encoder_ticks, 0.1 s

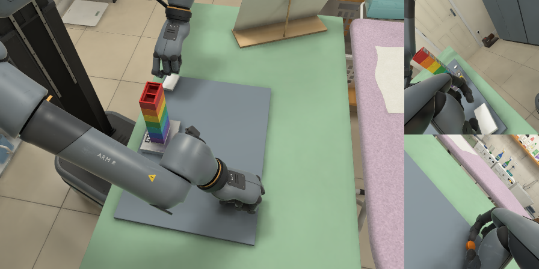R joints 80 37 -122 50 -37 14 150, 724 -148 15, 6 -8 -100, 87 49 1, 5, tips 18 30 107, 25 59 109, 6 44 70, -13 40 62. L joints 18 58 -46 135 59 -58 -14, 391 71 67, 1 0 -100, -21 98 0, 15, tips 17 -24 108, 26 -68 109, 6 -44 75, -13 -40 66. Torso joints 726. Base. Camera 800 -403 674, -30 46 -83, 86 52 -2
2958,2474,664,2616,1627,2205,3750,5,18,30,107,25,59,109,6,44,70,-13,40,62,2249,2712,1522,3580,2723,1392,1884,15,17,-24,108,26,-68,109,6,-44,75,-13,-40,66,726,0,0,2048

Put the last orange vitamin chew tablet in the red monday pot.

2995,2506,653,2673,1620,2214,3766,0,18,32,106,25,56,108,6,44,69,-13,41,61,2248,2712,1522,3580,2722,1393,1884,15,17,-24,108,25,-68,109,6,-44,74,-13,-40,66,726,0,0,2048
